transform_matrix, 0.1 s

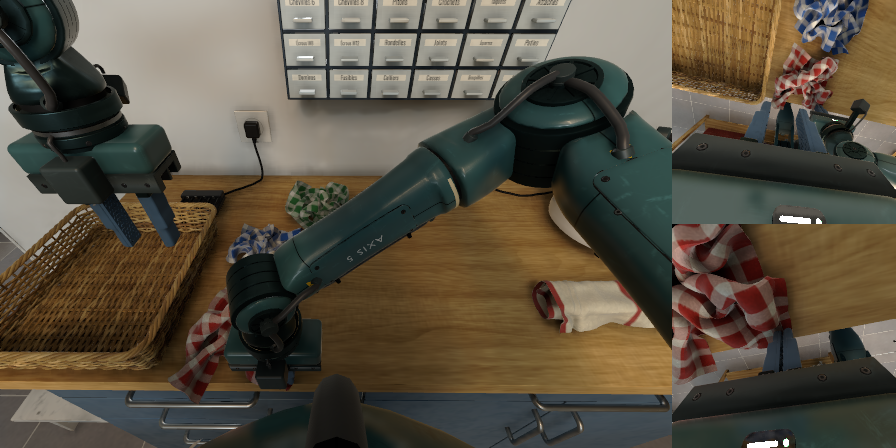R 276 74 913, 0 1 -100, 0 -100 -1, 2. L 348 215 1131, 0 0 -100, 1 -100 0, 36. Base. Head 0 42. Camera 113 0 1358, 74 0 -67, 0 -100 0
right matrix: 1.000 0.003 0.004 0.276 0.003 -1.000 0.006 0.074 0.004 -0.006 -1.000 0.913; gripper: 0.002
left matrix: 1.000 0.009 0.003 0.348 0.009 -1.000 -0.002 0.215 0.003 0.002 -1.000 1.131; gripper: 0.036
base: 0.000 0.000 0.000
head: 0.001 0.733

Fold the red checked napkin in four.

right matrix: 1.000 0.002 0.003 0.279 0.002 -1.000 0.005 0.071 0.003 -0.005 -1.000 0.918; gripper: 0.000
left matrix: 1.000 0.009 0.003 0.349 0.009 -1.000 -0.002 0.216 0.003 0.002 -1.000 1.131
